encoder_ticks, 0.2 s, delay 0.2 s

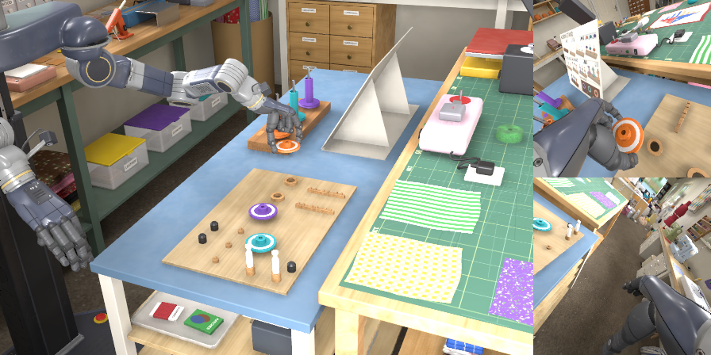R joints 43 49 -34 118 35 -115 18, 457 -258 173, 0 0 -100, 100 0 0, 96, tips 15 -12 123, 21 106 124, 4 106 125, -13 107 122, -28 104 102. L joints 68 63 -71 97 28 -92 84, 528 428 102, 24 -10 -97, -40 -92 0, 44, tips 15 -6 125, 15 -85 125, 6 -45 62, -10 -42 56, -22 -42 51. Torso joints 527. Base. Camera 1282 -827 808, -48 73 -48, 85 53 -5
2538,2603,1659,3393,2444,736,2252,96,15,-12,123,21,106,124,4,106,125,-13,107,122,-28,104,102,2820,2769,1242,3154,2367,998,3008,44,15,-6,125,15,-85,125,6,-45,62,-10,-42,56,-22,-42,51,527,0,0,2048

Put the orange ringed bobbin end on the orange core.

2538,2602,1658,3392,2442,738,2251,96,15,-12,123,21,106,124,4,106,125,-13,107,122,-28,104,102,2959,2813,1301,3186,2468,999,2884,29,16,-24,124,16,-66,123,6,-45,62,-11,-42,56,-21,-41,51,527,0,0,2048
